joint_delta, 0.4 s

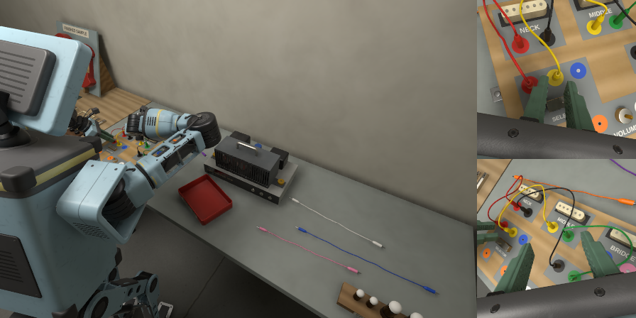R joints 116 34 -104 118 48 -53 83, 523 -32 153, 58 41 -71, 39 -90 -20, 60. L joints 111 50 -107 108 78 -40 12, 541 166 82, 37 -44 -82, -77 -64 -1, 21. Torso joints 456. Base. Camera -276 -650 864, 70 14 -70, 19 -98 -1

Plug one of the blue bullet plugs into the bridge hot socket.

R514722552496862592434500 L542537518542543457486500 T501 B500500500
